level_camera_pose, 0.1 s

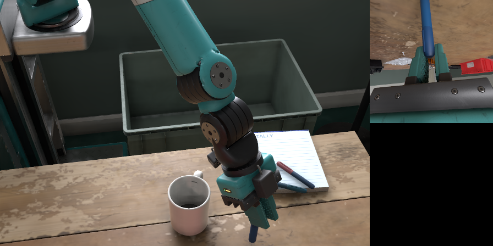R 130 637 417, 36 85 -38, 72 0 69, 14. Camera 743, -1 70 71, 100 1 0
R533659354536585462572500569014

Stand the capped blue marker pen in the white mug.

R531653355536585461573500568000
